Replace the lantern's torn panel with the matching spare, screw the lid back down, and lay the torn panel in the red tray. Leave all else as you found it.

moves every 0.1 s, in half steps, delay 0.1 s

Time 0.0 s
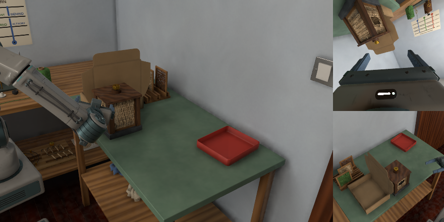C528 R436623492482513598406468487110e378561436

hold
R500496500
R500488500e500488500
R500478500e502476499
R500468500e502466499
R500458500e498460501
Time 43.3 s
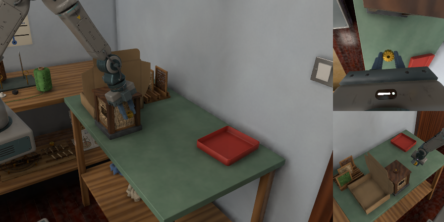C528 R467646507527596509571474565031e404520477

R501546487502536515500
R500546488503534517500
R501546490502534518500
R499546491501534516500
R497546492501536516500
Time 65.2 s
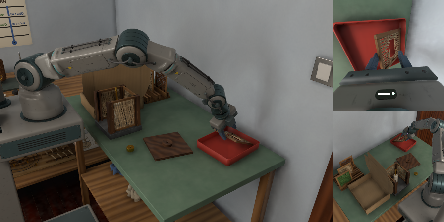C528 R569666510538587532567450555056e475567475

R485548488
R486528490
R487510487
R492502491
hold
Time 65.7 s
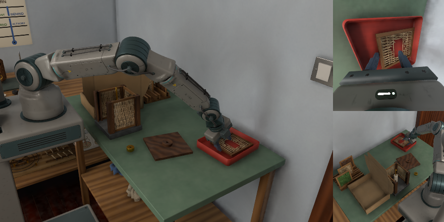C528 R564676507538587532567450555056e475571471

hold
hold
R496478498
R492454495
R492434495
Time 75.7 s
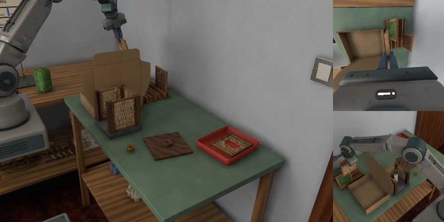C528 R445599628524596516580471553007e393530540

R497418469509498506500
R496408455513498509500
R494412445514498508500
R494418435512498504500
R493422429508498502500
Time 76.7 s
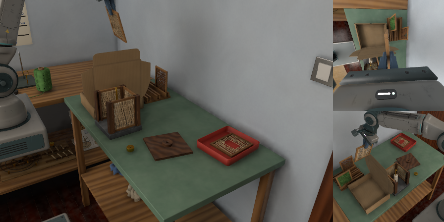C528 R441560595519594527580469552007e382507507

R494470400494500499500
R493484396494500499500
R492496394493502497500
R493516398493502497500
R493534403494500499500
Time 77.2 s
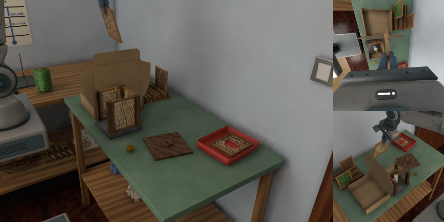C528 R439556567521595523580470553007e369501490

R495554413494500499500
R495570425493500500500
R495586439490500506500
R495596451486500511500
R494602461481500519500
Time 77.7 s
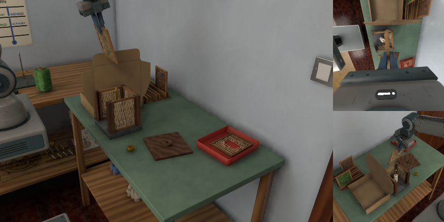C528 R437574547518597516580475555007e359500481

R494602471479500523500
R493596481482500521500
R495586489486500516500
R496568493492500510500
R498550497496500505500
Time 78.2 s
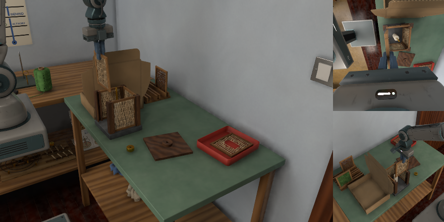C528 R435599541501600501582498557007e371501490

R499528498
hold
hold
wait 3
R503498501
hold
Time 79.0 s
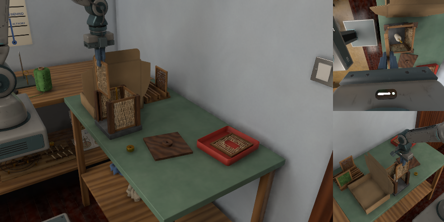C528 R435604540500600500582499557007e375502492

hold
hold
R493508497
R490516495
R492518495
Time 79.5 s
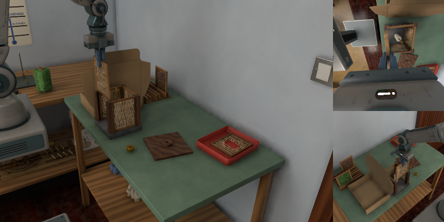C528 R434605540500600500582500557007e375502492

R497516499
R500516500
R500514500
R500508500
hold
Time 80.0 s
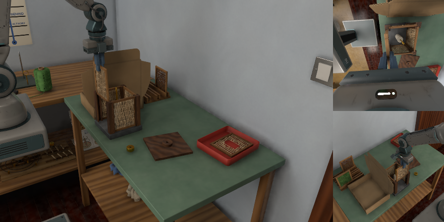C528 R434609540500600500582500557007e376503493

R500500500
hold
R500504500
R500518500
R500538500
R500558500
R500572500
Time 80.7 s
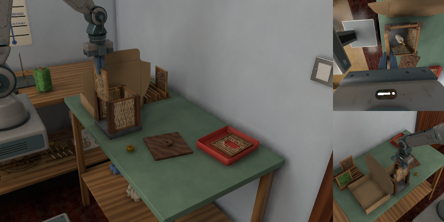C528 R434614540500600500582500557007e378503495

R500580500
R499580498
R499578498
R499574498
R499562498
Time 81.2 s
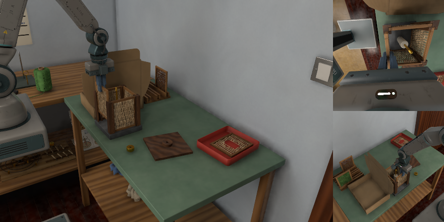C528 R434634540501600501582499557007e390508503

R499544498
R499530498
R499522498
R497512499
hold
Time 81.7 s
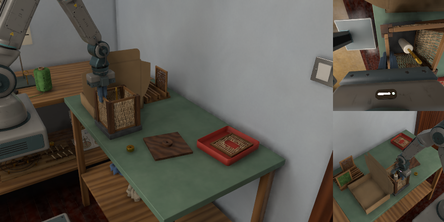C528 R434644540500600501582499557007e397513508

hold
R497506499
R497502499498500501521
R497500499
hold
hold
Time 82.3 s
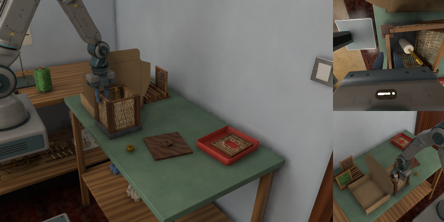C528 R434645540500600500582500557028e397513508

R500494500
R500476500
R500454500
R503430498503506498500
R510418496504514495500
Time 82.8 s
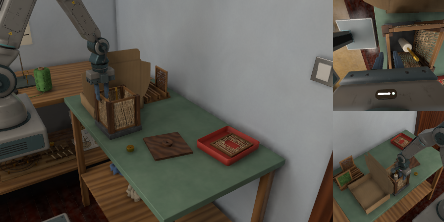C528 R434640540500600500582500557028e393510506

R524426492506522491500
R536446489510530489500
R548464486512534485500
R555476482514534484506
R560488479515532486500
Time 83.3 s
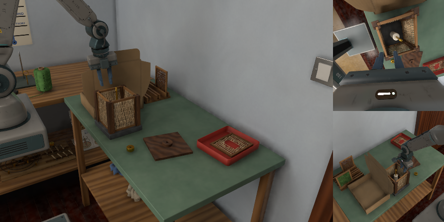C528 R441623538510599506592488537028e383505497

R563498477513532487506
R565506476511534488500
R563512477512536490507
R564516474510536494500
R566522473511536498506
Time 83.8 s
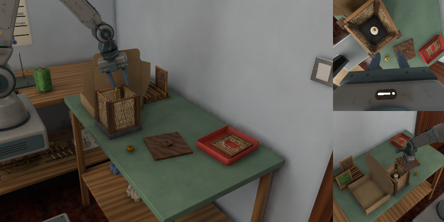C528 R457623531525596513597475504047e386505496

R564526474510538501500
R561530473508538502507
R559532474508538502500e545526523
R559534474508538502506e547528522
R558536475508536502500
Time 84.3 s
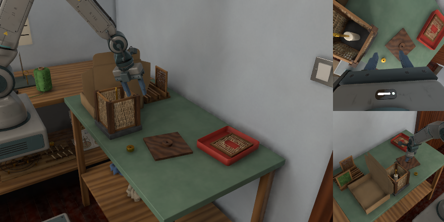C528 R474630524528595511592476468060e399511500

R557540474508536502504
R555542475509536504500
R553544479510536505500
R548546479511536507500
R547548480511536507500
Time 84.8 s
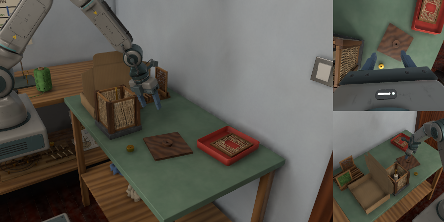C528 R489641518529595509576483438070e413520503

R543550482512536504500
R541552483514536503500
R535554485515534502500
R529552486514532500500
R519548493509524499500
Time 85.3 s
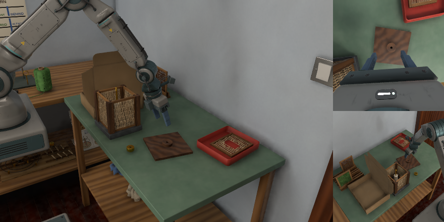C528 R501655513528595512552495415070e427532501

R510540496506514498500
R504522500504506500500
R502506499
hold
hold
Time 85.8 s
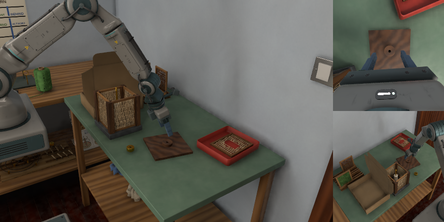C528 R504663512530595513541500409070e433538499

R500500500
hold
R502510499
R504526500
R509544499
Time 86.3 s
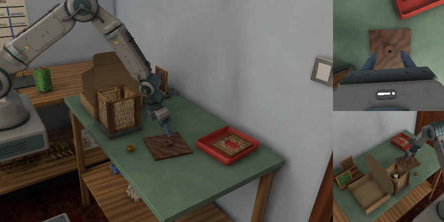C528 R504664512530595513541500409070e433538499

R512560500
R509560499
R504548500
R502528499
R500512500
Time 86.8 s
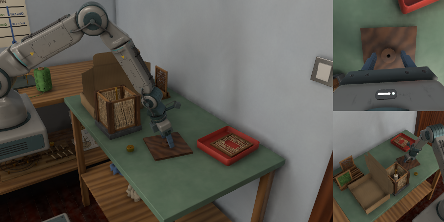C528 R506678512530595513541500409070e440549497

hold
hold
R499500498500500500460
R499500498500500500460
R500500500500500500460
R500500500500500500490
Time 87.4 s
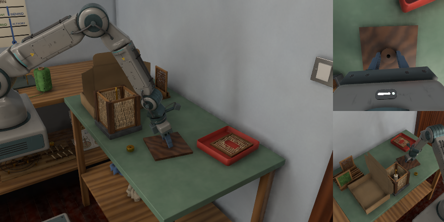C528 R506679512530595514541500409043e441550496

R500500500500500500490
R500500500500500500490
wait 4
R499478498
R495454496
R486430490500498500500
R476414484500494500500
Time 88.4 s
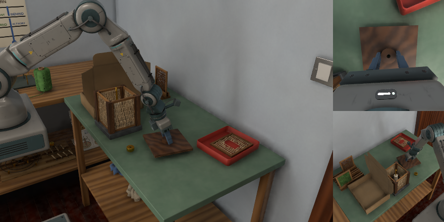C528 R505673511530595514541500409043e439546497

R466406484500494500500
R456404490500494500500e433424499
R449408501500492500500e428426505
R443412510498492501500e423430506
R435418517498492501500e421436505
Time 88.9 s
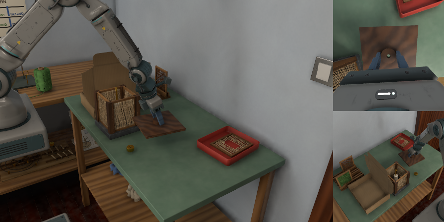C528 R494648509529594516547500412043e423527495

R431424525500492500500e416442506
R426430533500492500500
R424436536500492500500
R422444545500492500500
R420450550501492502500
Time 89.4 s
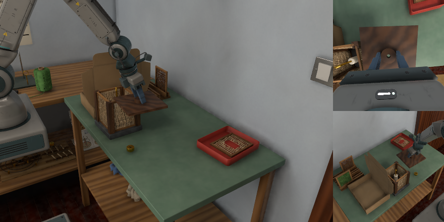C528 R475629517528594517553500415043e400511496

R420458557501492502500
R421466562500494500500
R424476571500494500500
R431484579498492501500
R448502582499492503500
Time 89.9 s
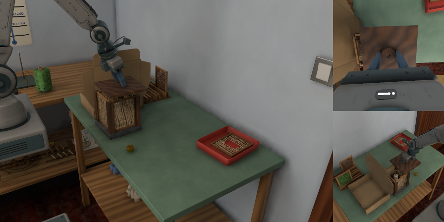C528 R454620534527594519558500419043e381504496

R466516581501494502500
R486524561502496499500
R502522537
R505514516
hold
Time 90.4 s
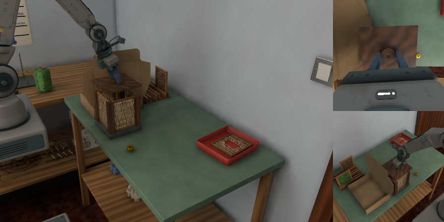C528 R449624550526595520561500421043e381506504

hold
hold
hold
R500512500
R498524501500498500500
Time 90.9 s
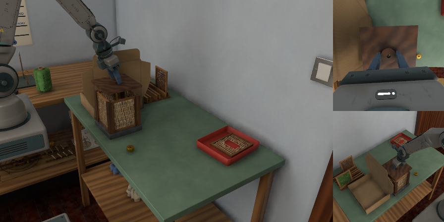C528 R449625550526594520561500421043e382506504

R498530501
R499528498
R499526498
R500526500
R500526500
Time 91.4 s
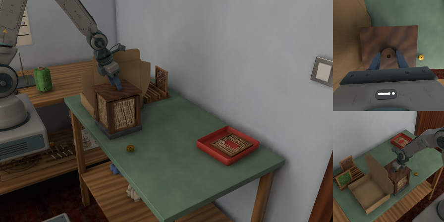C528 R449632550526594520562500422043e386509507

R500524500
R499514498
hold
hold
R500502500
R500500500498500501519
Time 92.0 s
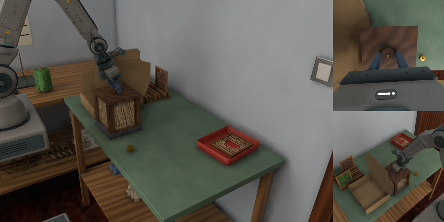C528 R449636550526594521562500422043e390510509

hold
hold
hold
R500496500
R500480500
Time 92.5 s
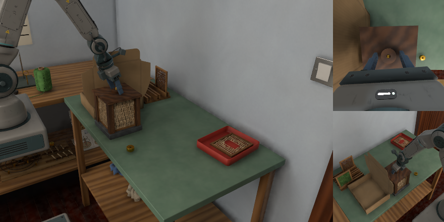C528 R449636550526595520562500422062e389510509

R499460498
R501442494498496501500
R507436484497492502500
R519448455491484501500
R531468426487476499497
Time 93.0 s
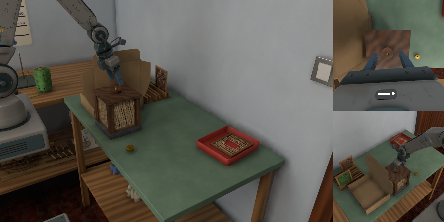C528 R449624547524595519565499424062e383506504

R538498410485472495500
R541524408483470492500
R539542412484470489500
R538554417484472489497
R534564422484472493500
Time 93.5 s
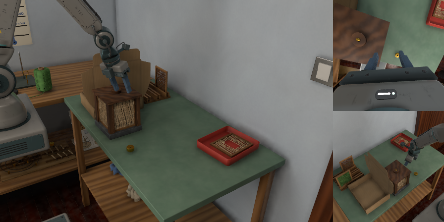C528 R459627524526596512582485445056e387506497

R529570430485472498500
R523574436487472506500
R518576446488472515500
R513576456487474520500
R508576467488476522500e575550507
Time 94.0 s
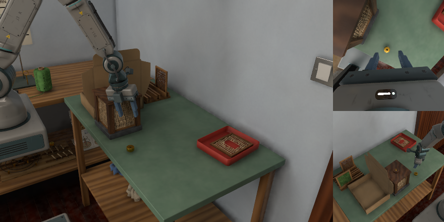C528 R466647507518598507595485471056e406514493

R503574475489478521500
R502570480491480520500
R500558488494484513500
R500542496497490507500
R499522498
